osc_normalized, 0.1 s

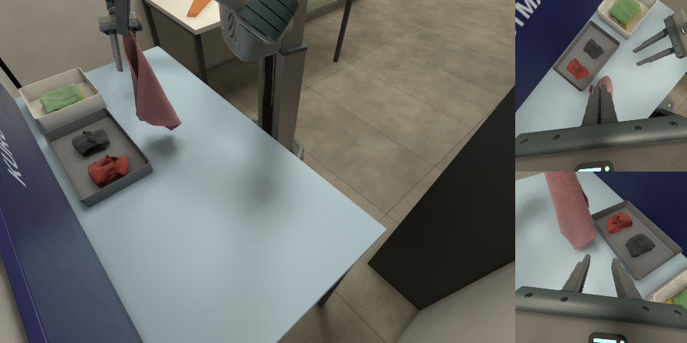R 541 68 208, 21 67 -72, 91 -40 -10, 46. L 520 264 417, 30 -17 -94, -49 -87 0, 2. Base. Camera 546 1077 765, -28 -55 -79, -89 45 0

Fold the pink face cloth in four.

[0.022, 0.031, 0.005, 0.014, -0.022, 0.058, 0.28, -0.006, -0.001, -0.001, -0.007, -0.012, -0.101, 0.96, 0.000, 0.000, 0.000]
